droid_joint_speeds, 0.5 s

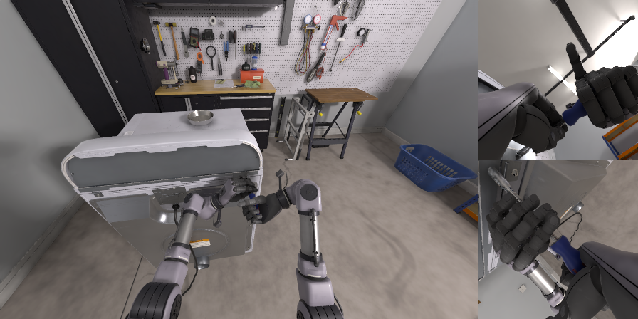R joints 40 -5 92 72 -114 118, 544 1 917, -26 95 20, 8 22 -97, 17, tips 8 8 124, 22 41 68, 5 37 66, -11 35 61, -27 36 55. L joints 46 -4 46 122 -78 -96, 637 -59 899, 18 -98 -3, -1 3 -100, 0, tips 14 -47 122, 21 -51 125, 5 -46 123, -11 -47 122, -30 -58 109. Torso joints 262. Base. Head 0 40. Camera 243 -2 1385, 76 0 -64, 0 -100 0

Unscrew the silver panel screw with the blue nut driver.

[-0.35, 0.22, 0.09, 0.84, 0.93, 0.18, 0.81, 0.000, 0.000, 0.000, -0.001, -0.006, -0.011, 0.000, -0.001, -0.002, 0.000, 0.002, 0.002, 0.001, 0.002, -0.003, 0.01, -0.01, -0.02, 0.00, 0.00, -0.01, 1.00, 0.000, 0.000, 0.000, 0.000, 0.000, 0.000, 0.000, 0.000, 0.000, 0.000, 0.000, 0.000, 0.000, 0.000, 0.000, 0.000, 0.000, 0.000, 0.002, 0.00, 0.00]
